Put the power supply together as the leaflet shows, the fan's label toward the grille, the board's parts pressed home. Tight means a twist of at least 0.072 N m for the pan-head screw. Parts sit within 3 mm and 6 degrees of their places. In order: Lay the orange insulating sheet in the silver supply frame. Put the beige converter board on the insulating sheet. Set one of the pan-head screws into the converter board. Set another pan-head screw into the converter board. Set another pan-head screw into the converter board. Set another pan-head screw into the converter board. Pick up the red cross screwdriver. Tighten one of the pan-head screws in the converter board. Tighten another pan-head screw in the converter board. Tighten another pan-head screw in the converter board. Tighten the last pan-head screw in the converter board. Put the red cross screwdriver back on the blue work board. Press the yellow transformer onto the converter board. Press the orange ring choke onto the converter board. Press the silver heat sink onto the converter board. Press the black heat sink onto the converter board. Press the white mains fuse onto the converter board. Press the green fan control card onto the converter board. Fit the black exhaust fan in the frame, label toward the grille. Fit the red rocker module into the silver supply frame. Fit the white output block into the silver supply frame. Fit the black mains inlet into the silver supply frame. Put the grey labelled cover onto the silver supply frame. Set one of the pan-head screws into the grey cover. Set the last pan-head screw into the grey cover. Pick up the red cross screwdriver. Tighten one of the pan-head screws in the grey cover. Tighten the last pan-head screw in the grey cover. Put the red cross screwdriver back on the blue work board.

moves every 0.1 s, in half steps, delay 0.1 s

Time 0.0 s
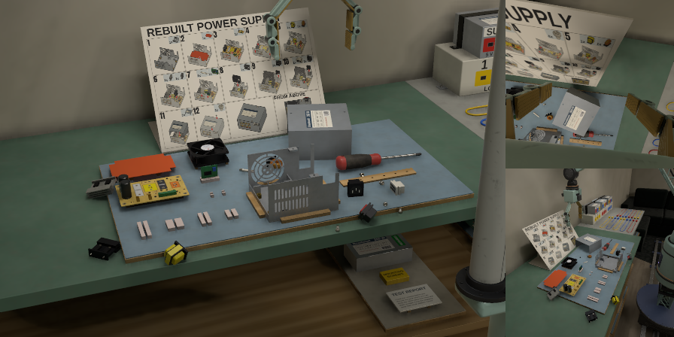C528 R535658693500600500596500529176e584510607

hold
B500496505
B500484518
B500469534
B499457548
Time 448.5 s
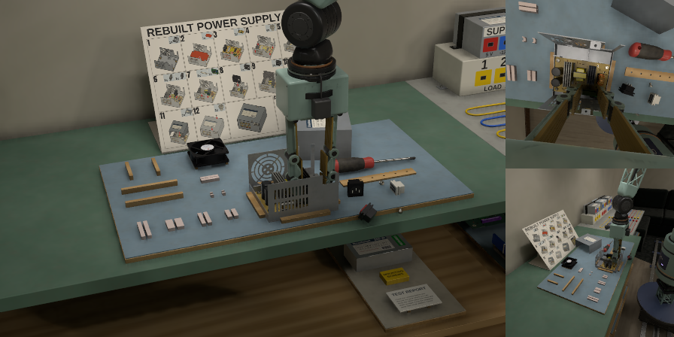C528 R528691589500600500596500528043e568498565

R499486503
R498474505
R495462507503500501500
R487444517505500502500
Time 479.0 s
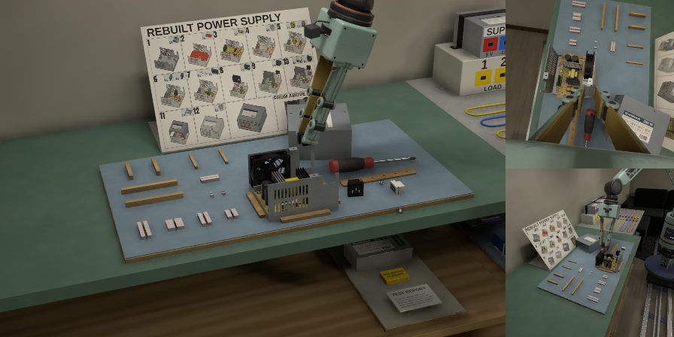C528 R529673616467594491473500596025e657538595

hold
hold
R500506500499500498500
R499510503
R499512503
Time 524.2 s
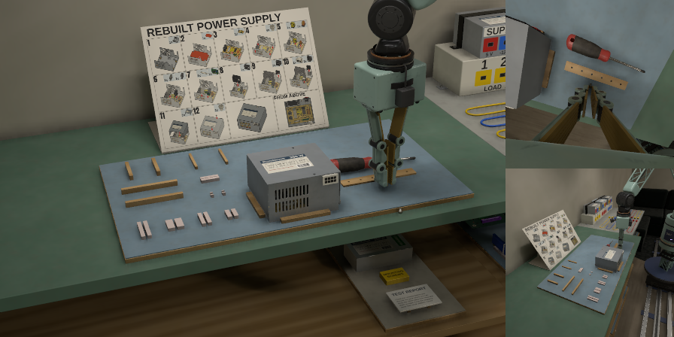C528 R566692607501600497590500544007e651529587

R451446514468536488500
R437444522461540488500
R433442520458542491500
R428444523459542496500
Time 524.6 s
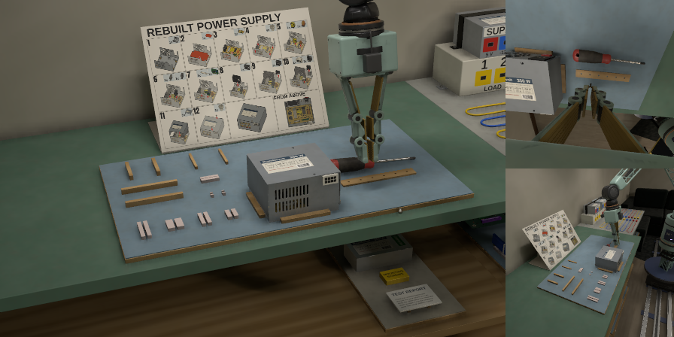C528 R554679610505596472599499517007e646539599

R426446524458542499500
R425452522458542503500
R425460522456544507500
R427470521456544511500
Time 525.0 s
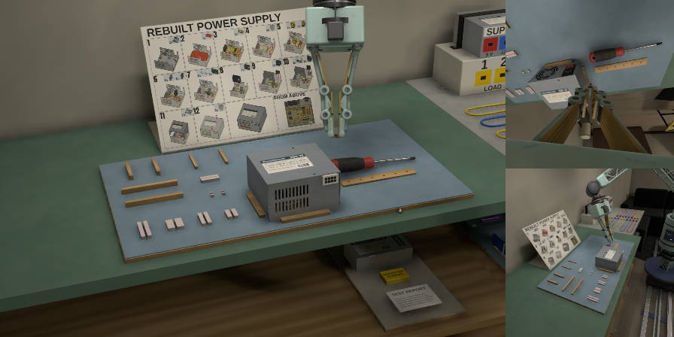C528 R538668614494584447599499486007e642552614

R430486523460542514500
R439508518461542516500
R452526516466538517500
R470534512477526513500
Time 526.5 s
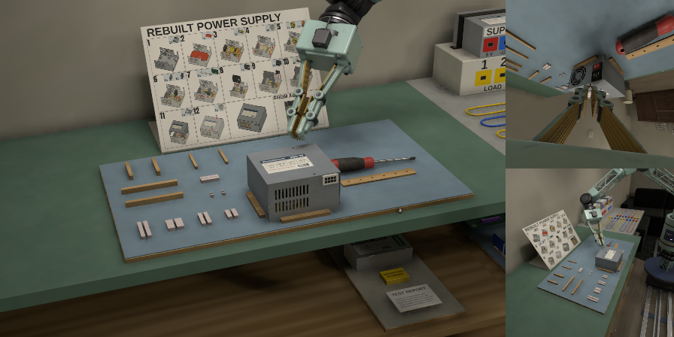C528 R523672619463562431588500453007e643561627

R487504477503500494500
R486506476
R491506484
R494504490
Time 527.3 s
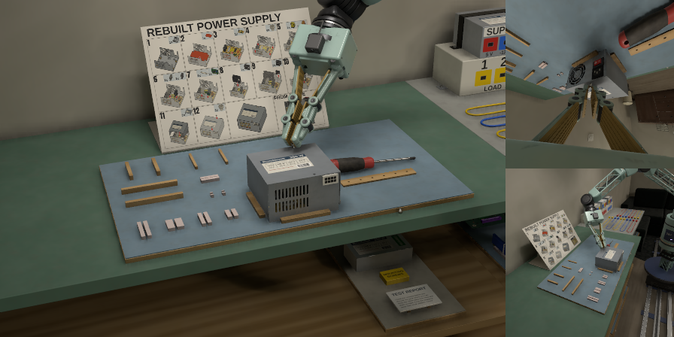C528 R520674614465564431588498453007e641562623

R500504500490500506500
R501504506484500509500
R503502505481500511500
R503502505479500512500
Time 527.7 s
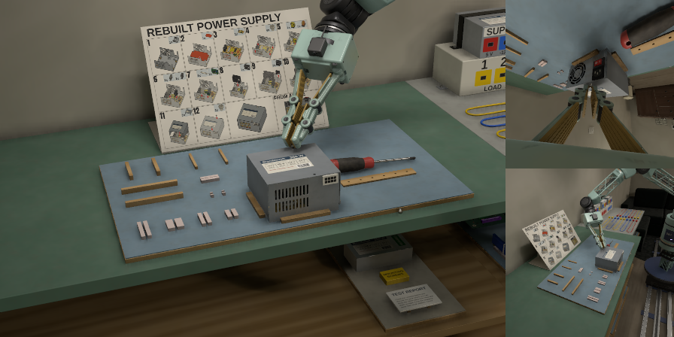C528 R520674614461555426588499453007e641566628

R503504505479500512500
R503506505480500509500
R502506503482500508500
hold
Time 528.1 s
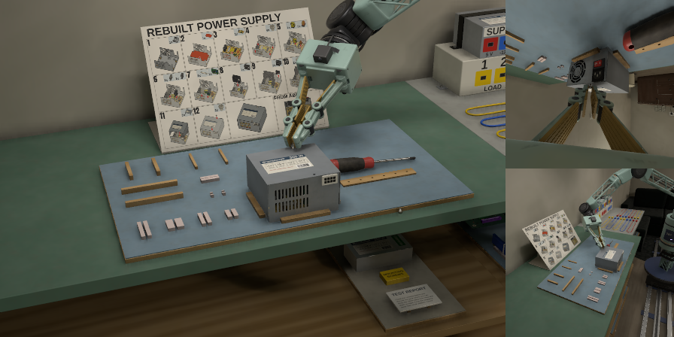C528 R521675615457541419588498453007e640574633

R501502502495498503500
hold
hold
R500498500500500500506
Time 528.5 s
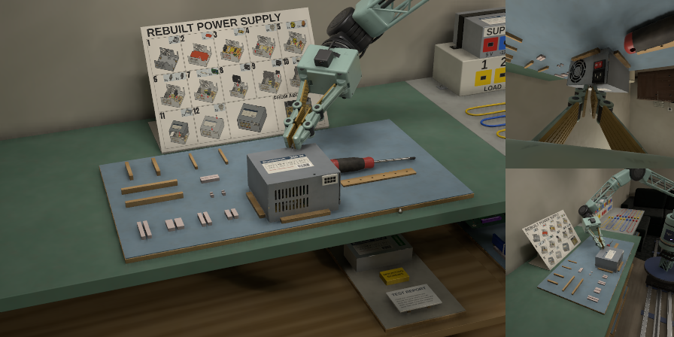C528 R521676615458539418589499454007e640576634

hold
hold
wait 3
R501500502
R503496505
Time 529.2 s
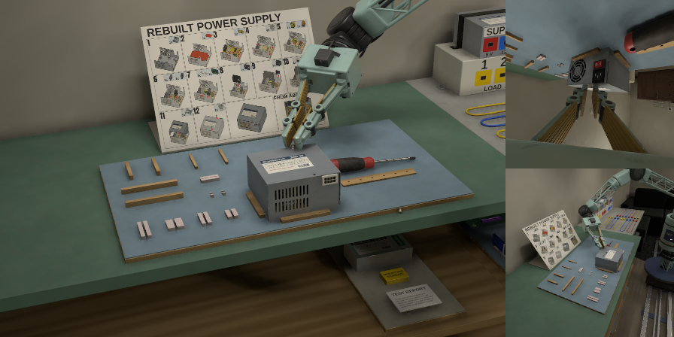C528 R521675616458538418589499454014e640576634

R505488509
R509478508503498498500
R525460491516488491500
R541450472531478485500
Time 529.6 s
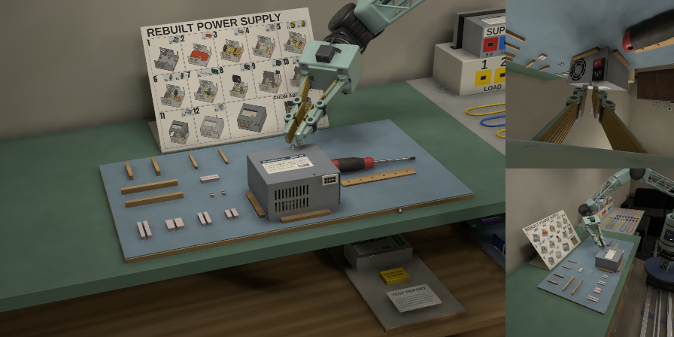C528 R523672617459541418589498455014e642571633

R559468455543470482500
R573500447550466483500
R581526440551464485500
R587536439554462485500
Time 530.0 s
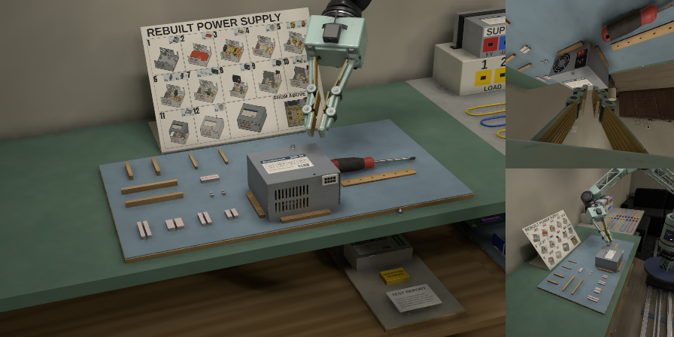C528 R537668607481567429597500474014e645551618

R587550439556462489500
R588554436556462493500
R587560439557462495500
R584560441558462497500
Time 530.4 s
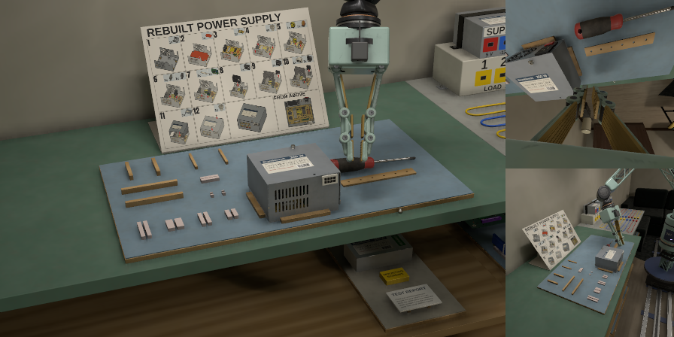C528 R556679594498590456600502500014e649534596

R575560446557464502500
R566554454551466505500
R545536465539474503500
R521520481524484502500
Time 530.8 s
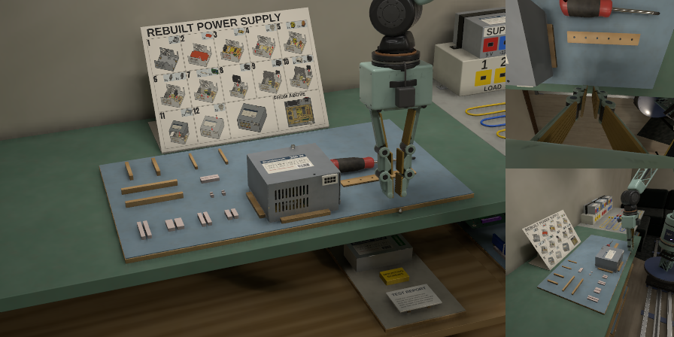C528 R571692584500600491597502525014e653524575

R509510492513492499500
hold
hold
hold
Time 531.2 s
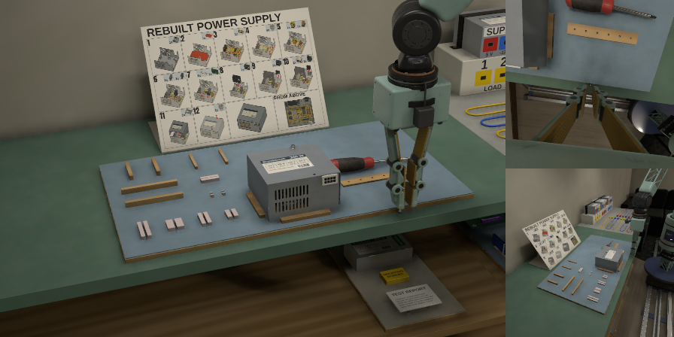C528 R573693582500600500596500530014e653523571

hold
hold
hold
R500510500
R500518500
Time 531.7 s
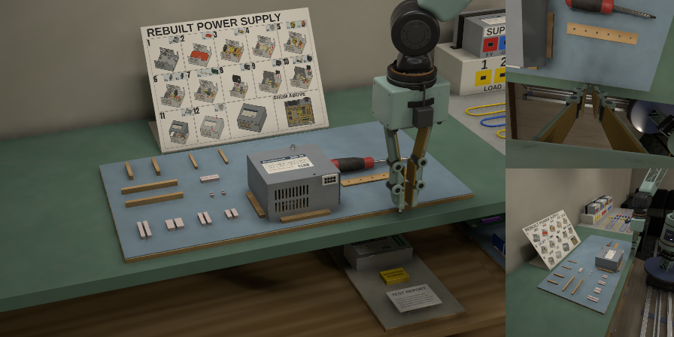C528 R573694582500600500596500530014e653524571

R500524500
R500522500
R500518500
R500510500
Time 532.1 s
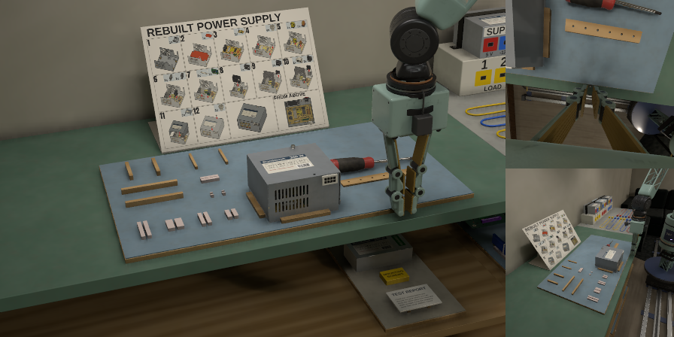C528 R573699582501600500596499530014e650526572

R500502500499500503500
hold
hold
R500500500500500500486
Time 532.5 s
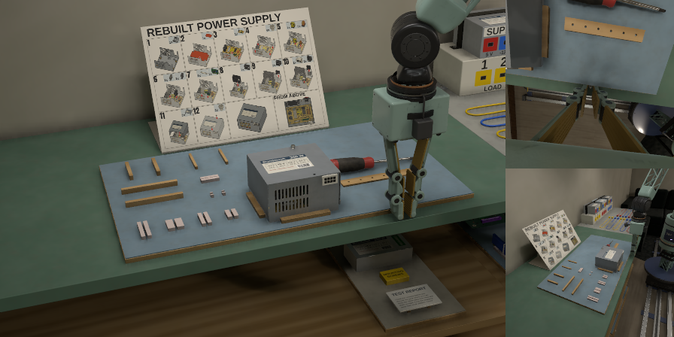C528 R573699582500600500596501530014e651526572

hold
hold
hold
hold
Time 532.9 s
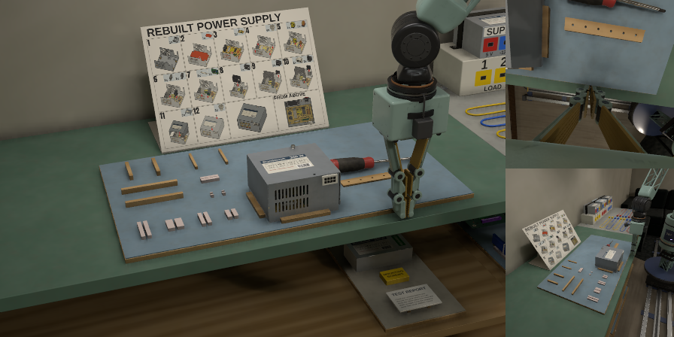C528 R573699582500600500596501530002e651526572

hold
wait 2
R500496500
R500490500
R500478500
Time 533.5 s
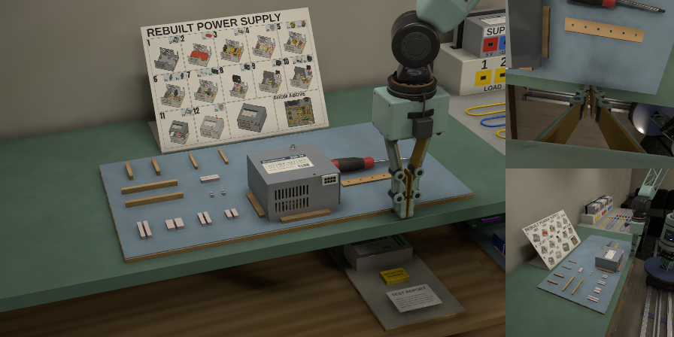C528 R573698582499600500596501530002e651525572

R501470502497502499500
R499470510483506494500
R493474520462512489500
R486484528445516488500
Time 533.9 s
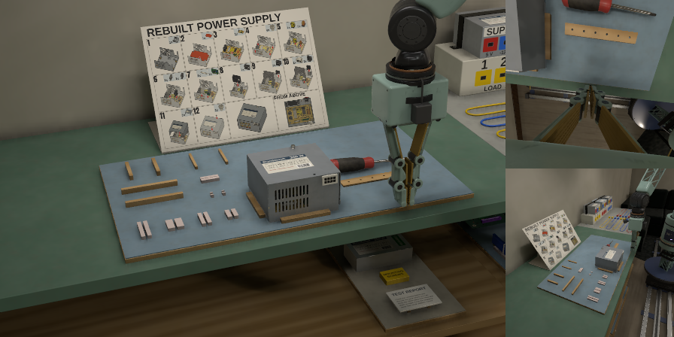C528 R573692584503599489597500525002e653525578

R487492533439518489500
R484498537435518491500
R484500537434518494500
R483504539435518495500
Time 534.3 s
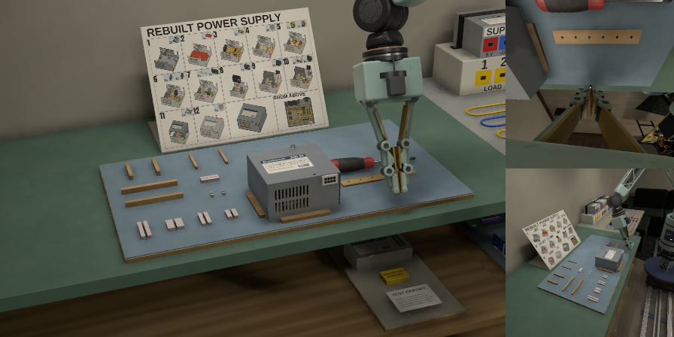C528 R570690591507585447599499512002e646541603

R485508538436520497500
R486512536436520500500
R487516533437520503500
R491524524454516503500
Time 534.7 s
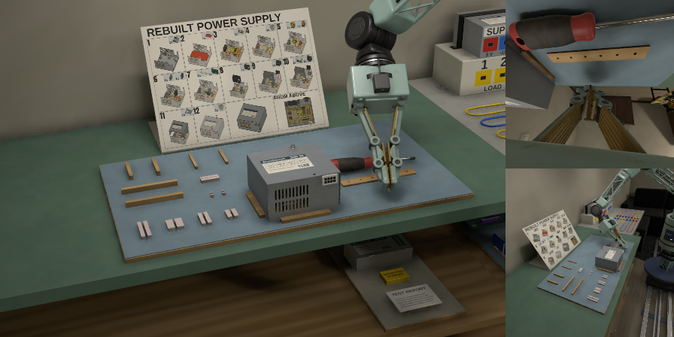C528 R566692599500555416600500500002e641565628

R495526512473510501500
R499518503489504501500
R501510502
hold
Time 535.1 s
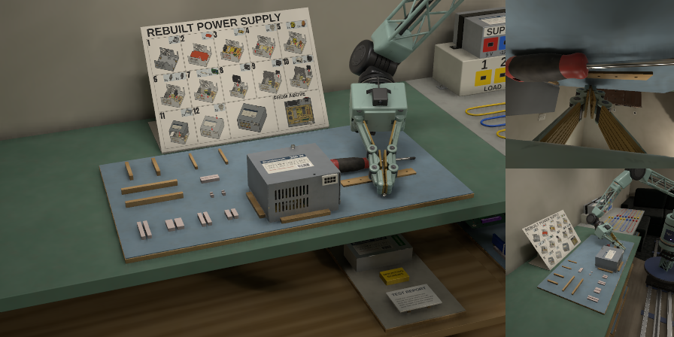C528 R566696601496543410600500495002e640575634

hold
R500502500500500500510
R500502500500500500508
hold
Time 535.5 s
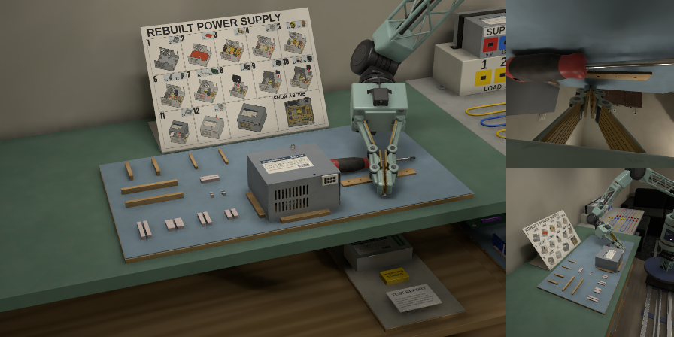C528 R566696601495544410600501495003e640575634

hold
hold
hold
hold
hold
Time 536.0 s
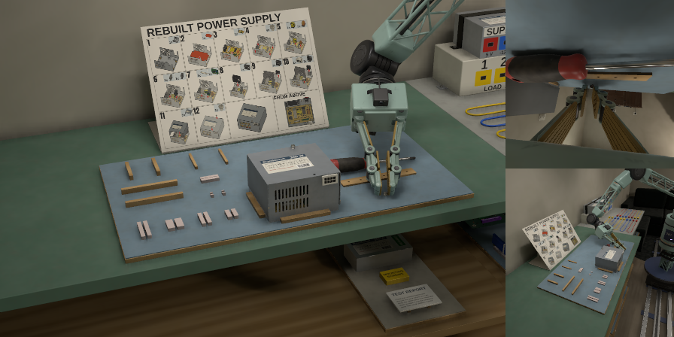C528 R566696601495544410600500495014e640575634

R500496500
R500488500
R499474498503500498500
R499466498511500499500
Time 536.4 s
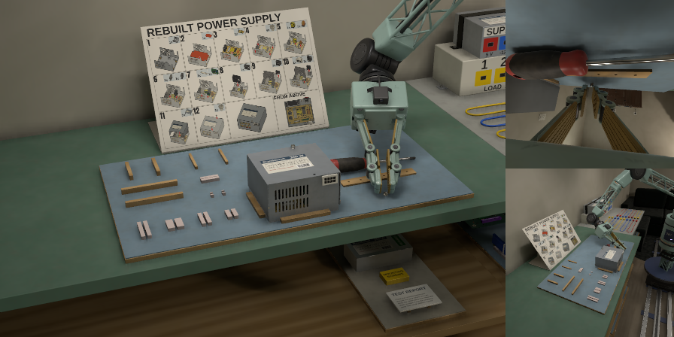C528 R566694601496545411600500495014e641572633

R501470493530500499500
R500482491547500498500
R499488487555500496500
R499496489560498496500
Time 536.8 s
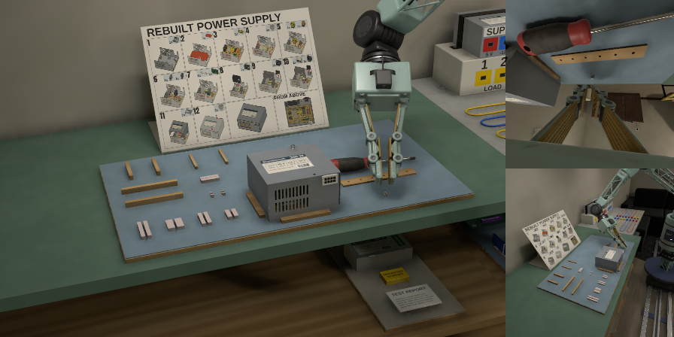C528 R566689599495567426600501494014e646552621

R500498488562498495500
R499498487562500495503
R499502487562500495503
R499506487562498495503
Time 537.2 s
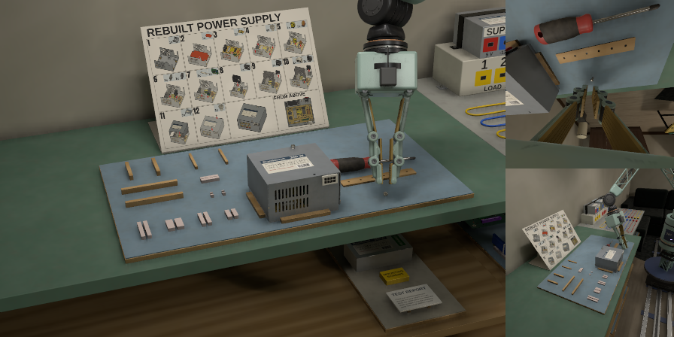C528 R566689596498592460600500494017e651534599

R499508489557498495500
R497510490551500496500
R498510492540500498500
R499506494527498499500
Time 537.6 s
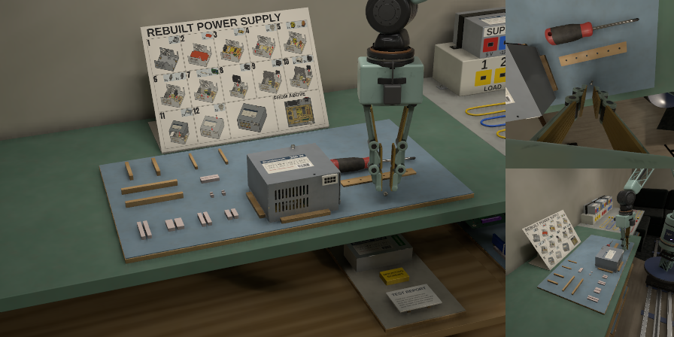C528 R566691594499600493600500494017e651527581

R500504500515498498500
hold
hold
hold
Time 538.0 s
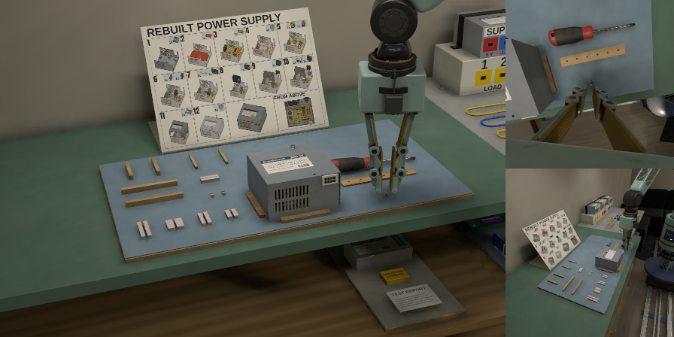C528 R566692594500600500600500495017e651527578

hold
hold
R500502500500506500500
R498504501500512500500
R498508501500518500500
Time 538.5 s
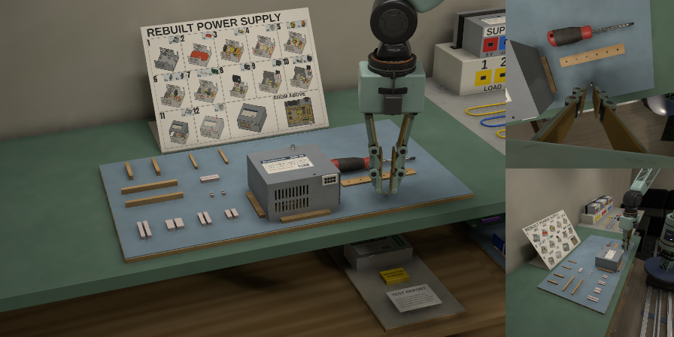C528 R565692594500600500600500491017e650527578

R498510501500526500500
R498514501500532500500
R498514501500532500500
R498514501500526500500
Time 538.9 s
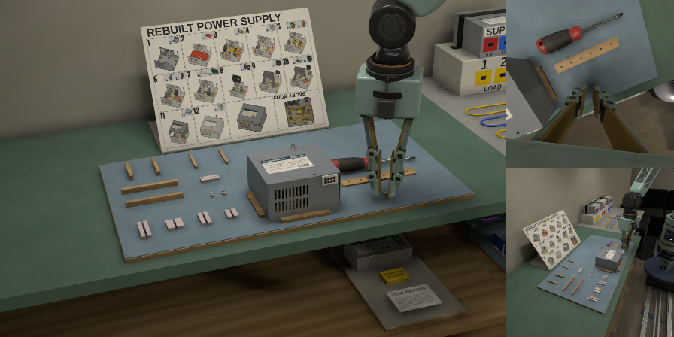C528 R565695595500600500595500469017e649529578

R501512502500518500500
R501510502500510500500
R500506500
hold
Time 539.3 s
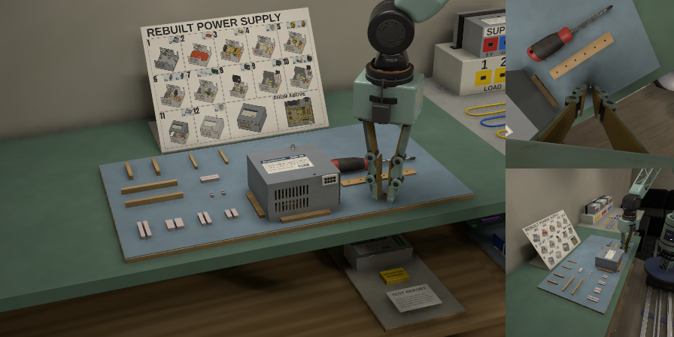C528 R565697595500600500592500461017e648530579

R500502500499500503490
hold
R500500500500500500500
hold
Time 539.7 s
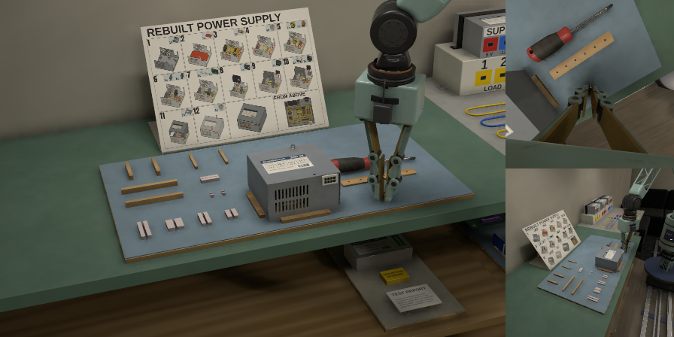C528 R565697595499600500592500461008e648530579

hold
R498500501500500500497
hold
R500500500
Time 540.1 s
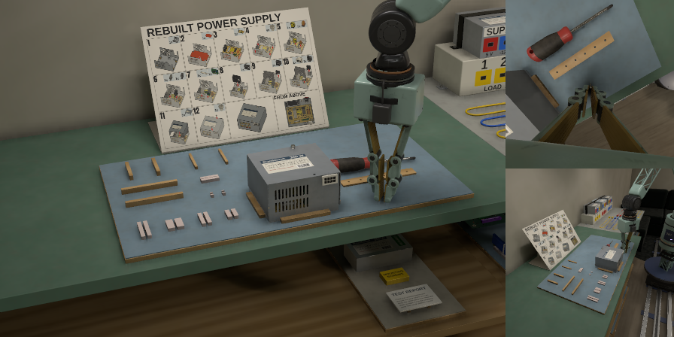C528 R565697595500600500592500461007e648530579

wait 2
R500496500
R497486499498498501500
R490460499490494503500
R480438497482490505500
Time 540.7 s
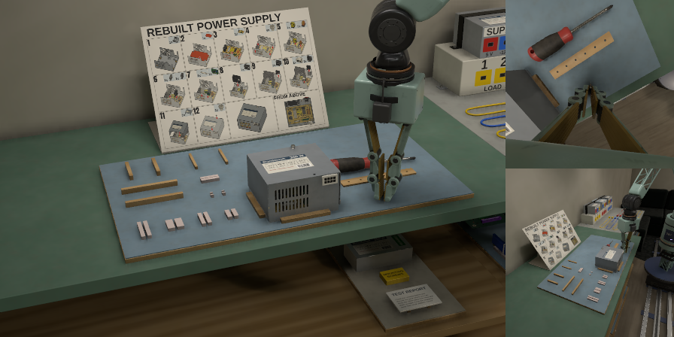C528 R564695594499600498592500462007e650528580

R461424497469486511500
R441420494457480513500
R425418494448476514500
R414424491443474514500
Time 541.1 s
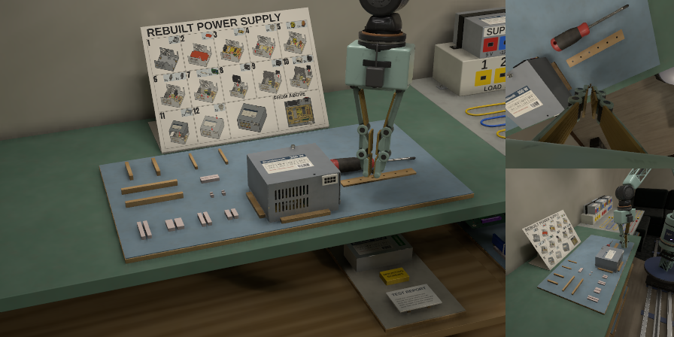C528 R555678594494597475596499473007e652529590

R417442492445476513500
R427462493449480508500
R436476493451482507500
R448498493457484506500
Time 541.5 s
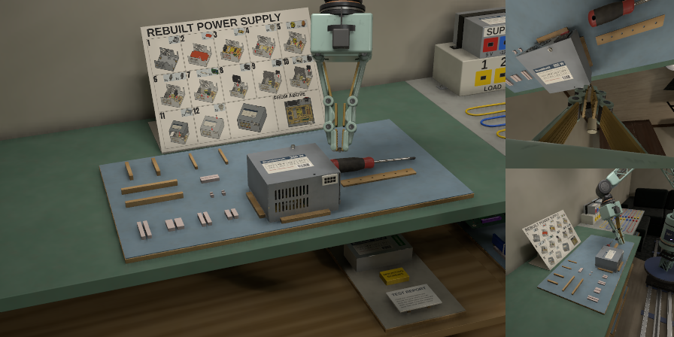C528 R538666592496582443600498491007e640550604

R460516495462488506500
R464528493464488505500
R473530497470490503500
R486530499480496502500
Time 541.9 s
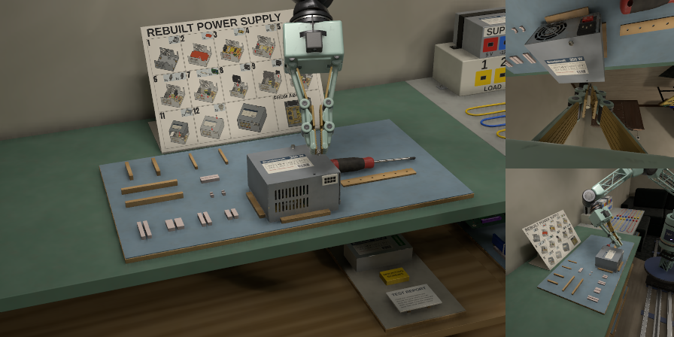C528 R529669591503566425600499502007e629575613

R497520499
hold
hold
hold
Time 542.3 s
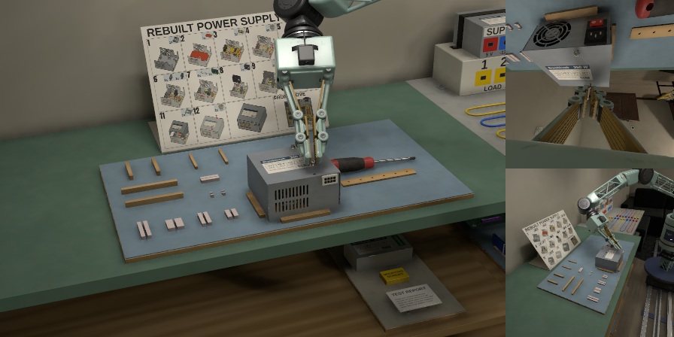C528 R528672591503561421600500503007e628579614

hold
hold
hold
R501502486495500496500
R501504474492502493500
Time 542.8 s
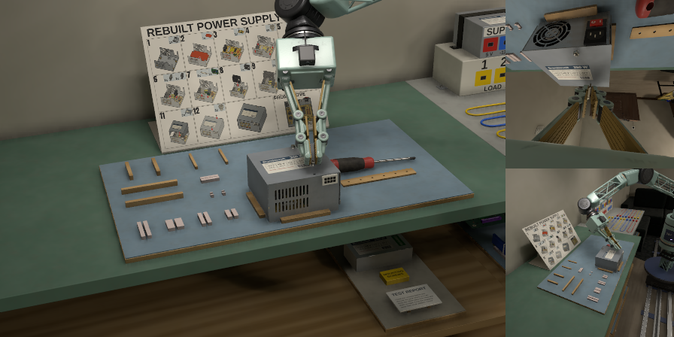C528 R528672590503561421600499503007e628580614

R499508473493502495500
R501504481
R501506490
R501504493
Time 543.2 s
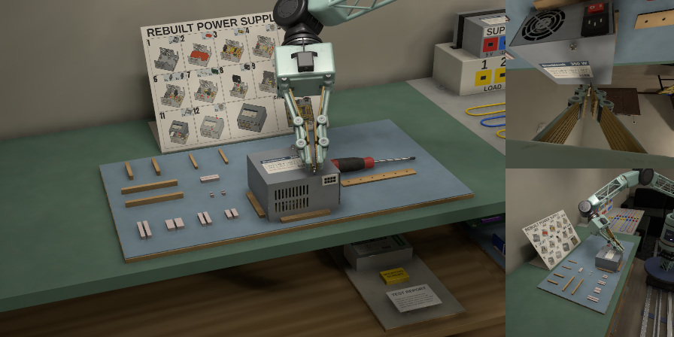C528 R529674585504558418600496502007e627581613

hold
R500502496
R500502500494500501500
R501502502488500500500
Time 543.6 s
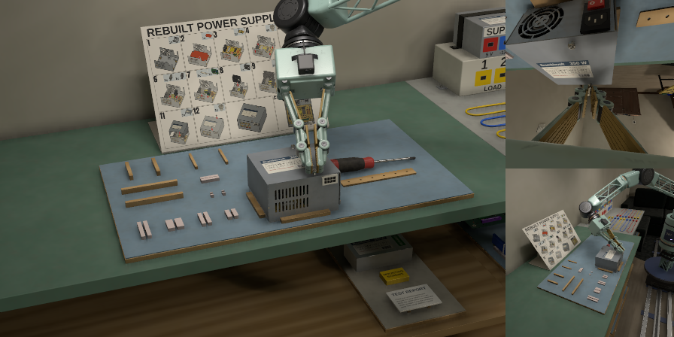C528 R528674584504557418600497502007e627581613

R500504504481500499500
R500502504477500499500
R499504507477500499500
R498504505475500500500
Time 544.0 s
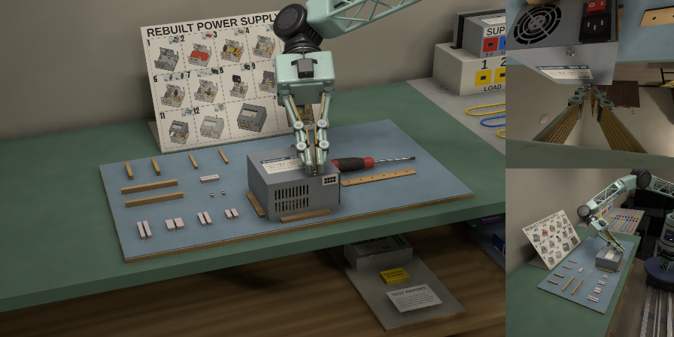C528 R529675585504546411600497503007e625591618

R499506503477500499500
R500506504478500498500
R499506503
R501506502496500500500
